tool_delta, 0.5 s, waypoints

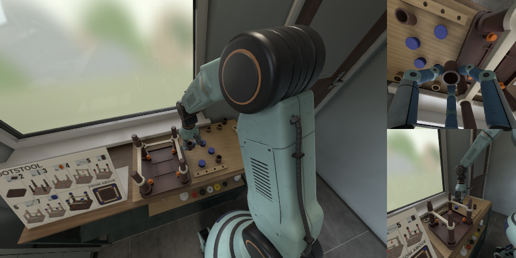R -22 581 405, 0 100 1, -100 0 -9, 29, tips 0 -25 146, 20 11 146, -18 11 146. Base. Camera 743, 0 75 66, 100 0 0

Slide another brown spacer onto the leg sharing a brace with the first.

R572577409499500479485t500513494i482490491m517490491 B500500500
